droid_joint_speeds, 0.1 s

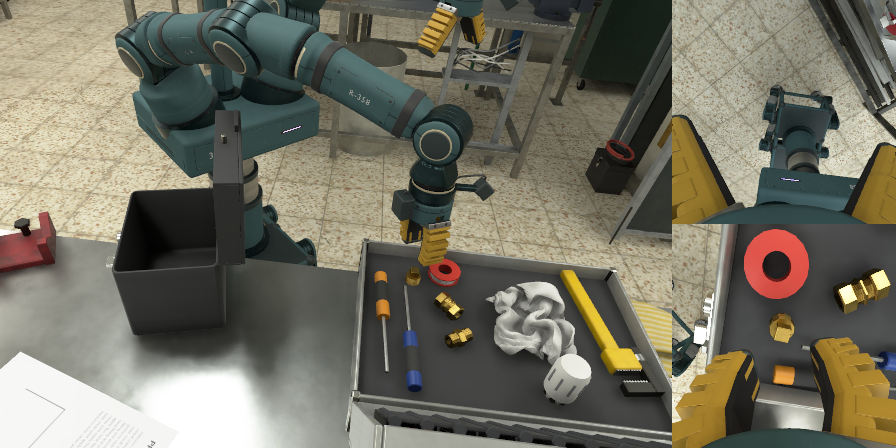R joints -10 67 8 45 -31 72 -46, 730 -44 1025, 6 -3 -100, 94 -34 7, 38. L joints -12 21 0 85 -20 79 17, 546 173 1247, 0 0 -100, 0 -100 0, 87. Torso joints 155. Camera 1051 -539 1537, -56 52 -64, 64 77 7

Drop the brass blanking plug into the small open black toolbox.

[0.03, 0.09, -0.02, 0.06, -0.01, -0.14, 0.03, 0.59, 0.00, 0.01, 0.00, -0.01, 0.00, 0.00, -0.01, 0.00, 0.000]
